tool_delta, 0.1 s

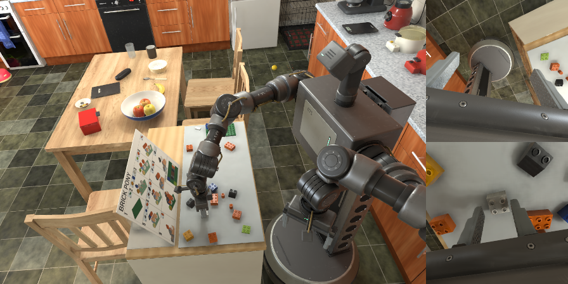R -123 1026 666, 0 100 0, -13 0 99, 41. L 200 777 412, 0 100 0, -81 0 58, 110. Base. Camera 1078, -6 69 72, 100 8 0

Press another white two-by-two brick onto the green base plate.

R499501503500500500500 B500500500
